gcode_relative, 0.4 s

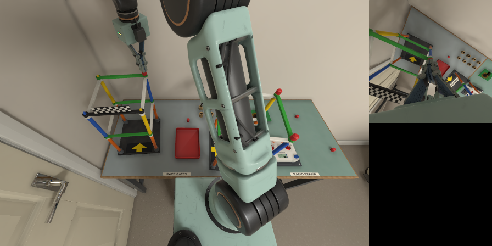R 519 306 412, 2 1 -100, 71 -71 1, 0. Base. Head 0 57. Camera -14 133 808, 54 0 -84, 0 -100 0

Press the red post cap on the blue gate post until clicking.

G91 G1 X0.2 Y0.3 Z30.1 A0.0 B0.0 C0.0 S0.2
